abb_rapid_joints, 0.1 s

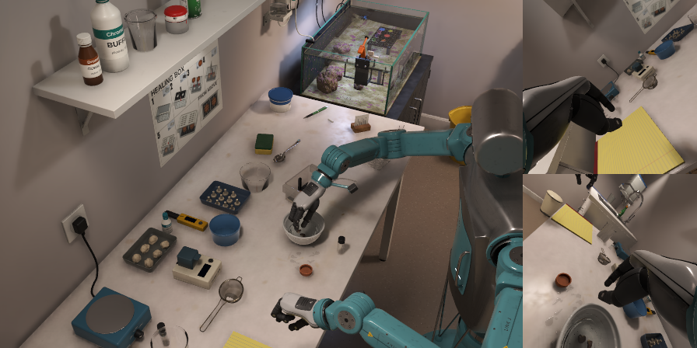R joints 68 34 -54 101 58 -58 7, 595 -74 124, 17 17 -97, 67 71 24, 4, tips 15 33 125, 16 61 125, 6 43 74. L joints 93 74 -79 108 71 -39 21, 599 325 196, 30 -11 -95, -89 32 -32, 9, tips 15 -30 124, 15 -64 125, 7 -44 74. Torso joints 212. Base. Camera 535 1111 1288, 11 -77 -63, -99 -13 -2
T_ROB_R: MoveAbsJ [67.9,34.3,-54.0,100.6,57.6,-57.7,7.4], vmax, fine, tool0;
T_ROB_R: g_MoveTo 4.4;
T_ROB_R: Set_thumb [15.2,32.7,124.6];
T_ROB_R: Set_index [15.5,60.8,125.4];
T_ROB_R: Set_middle [6.3,43.4,73.9];
T_ROB_L: MoveAbsJ [92.9,74.1,-79.1,107.9,70.5,-39.0,21.5], vmax, fine, tool0;
T_ROB_L: g_MoveTo 9.0;
T_ROB_L: Set_thumb [15.3,-29.8,124.2];
T_ROB_L: Set_index [15.3,-63.7,125.4];
T_ROB_L: Set_middle [6.6,-44.0,74.3];
Set_torso [212.0];
Set_base [0.0,0.0,0.0];

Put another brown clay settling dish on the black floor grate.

T_ROB_R: MoveAbsJ [67.8,34.5,-53.9,100.7,57.8,-57.5,7.2], vmax, fine, tool0;
T_ROB_R: g_MoveTo 4.6;
T_ROB_R: Set_thumb [14.7,32.1,124.5];
T_ROB_R: Set_index [15.3,61.2,125.3];
T_ROB_R: Set_middle [6.3,43.5,74.0];
T_ROB_L: MoveAbsJ [93.0,74.0,-79.0,108.0,70.2,-39.2,21.9], vmax, fine, tool0;
T_ROB_L: g_MoveTo 8.8;
T_ROB_L: Set_thumb [15.3,-29.6,124.3];
T_ROB_L: Set_index [15.3,-63.9,125.3];
T_ROB_L: Set_middle [6.5,-43.9,74.2];
Set_base [0.6,12.6,-0.3];
